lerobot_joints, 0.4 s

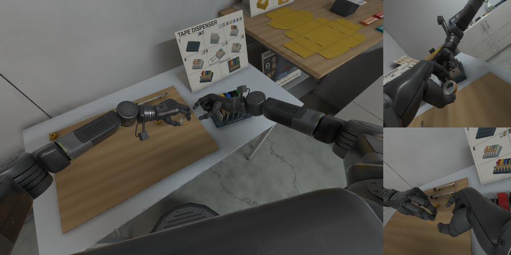R joints 40 51 -64 83 139 -29 -13, 482 -145 130, -18 88 -44, 98 17 -5, 29, tips 15 16 124, 15 77 125, 7 44 74, -10 40 66, -22 39 59. L joints 53 24 -77 76 124 -30 -72, 467 -77 116, 4 -53 -85, -18 83 -53, 30, tips 15 -22 124, 24 -67 126, 6 -67 125, -10 -43 56, -22 -42 51. Torso joints 349. Base. Head -13 56. Camera 66 -19 678, 53 -12 -84, -22 -97 0
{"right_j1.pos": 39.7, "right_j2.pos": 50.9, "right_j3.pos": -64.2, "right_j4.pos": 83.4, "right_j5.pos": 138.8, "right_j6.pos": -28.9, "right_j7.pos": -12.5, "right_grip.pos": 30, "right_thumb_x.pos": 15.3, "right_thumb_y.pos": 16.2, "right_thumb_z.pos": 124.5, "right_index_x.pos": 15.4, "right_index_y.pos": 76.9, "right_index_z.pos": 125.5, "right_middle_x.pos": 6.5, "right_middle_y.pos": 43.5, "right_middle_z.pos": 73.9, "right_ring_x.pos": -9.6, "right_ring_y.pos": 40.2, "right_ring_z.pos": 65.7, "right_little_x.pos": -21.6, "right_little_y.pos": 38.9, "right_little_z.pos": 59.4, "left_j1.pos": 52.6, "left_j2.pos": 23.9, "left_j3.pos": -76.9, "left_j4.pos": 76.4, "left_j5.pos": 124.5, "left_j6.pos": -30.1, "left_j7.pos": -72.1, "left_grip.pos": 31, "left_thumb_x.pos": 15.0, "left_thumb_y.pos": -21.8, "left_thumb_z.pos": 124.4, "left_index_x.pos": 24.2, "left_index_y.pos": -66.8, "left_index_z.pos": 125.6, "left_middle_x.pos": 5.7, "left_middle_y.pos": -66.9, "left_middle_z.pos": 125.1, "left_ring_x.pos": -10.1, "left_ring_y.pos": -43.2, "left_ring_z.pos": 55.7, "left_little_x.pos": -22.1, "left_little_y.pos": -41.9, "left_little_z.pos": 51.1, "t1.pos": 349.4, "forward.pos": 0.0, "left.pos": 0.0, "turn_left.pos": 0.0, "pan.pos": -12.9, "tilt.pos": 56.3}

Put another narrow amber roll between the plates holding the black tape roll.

{"right_j1.pos": 36.0, "right_j2.pos": 45.9, "right_j3.pos": -62.9, "right_j4.pos": 83.1, "right_j5.pos": 138.8, "right_j6.pos": -26.1, "right_j7.pos": -14.2, "right_grip.pos": 30, "right_thumb_x.pos": 15.5, "right_thumb_y.pos": 16.0, "right_thumb_z.pos": 124.5, "right_index_x.pos": 15.4, "right_index_y.pos": 77.6, "right_index_z.pos": 125.5, "right_middle_x.pos": 6.6, "right_middle_y.pos": 43.6, "right_middle_z.pos": 73.8, "right_ring_x.pos": -9.6, "right_ring_y.pos": 40.3, "right_ring_z.pos": 65.6, "right_little_x.pos": -21.6, "right_little_y.pos": 39.0, "right_little_z.pos": 60.0, "left_j1.pos": 52.0, "left_j2.pos": 23.5, "left_j3.pos": -76.8, "left_j4.pos": 76.0, "left_j5.pos": 124.1, "left_j6.pos": -29.4, "left_j7.pos": -72.5, "left_grip.pos": 16, "left_thumb_x.pos": 16.9, "left_thumb_y.pos": -39.3, "left_thumb_z.pos": 120.2, "left_index_x.pos": 22.1, "left_index_y.pos": -57.3, "left_index_z.pos": 123.5, "left_middle_x.pos": 5.9, "left_middle_y.pos": -59.3, "left_middle_z.pos": 122.7, "left_ring_x.pos": -10.4, "left_ring_y.pos": -42.7, "left_ring_z.pos": 55.7, "left_little_x.pos": -21.3, "left_little_y.pos": -41.1, "left_little_z.pos": 51.0, "t1.pos": 349.5, "forward.pos": 0.0, "left.pos": 0.1, "turn_left.pos": 0.0, "pan.pos": -12.9, "tilt.pos": 56.3}
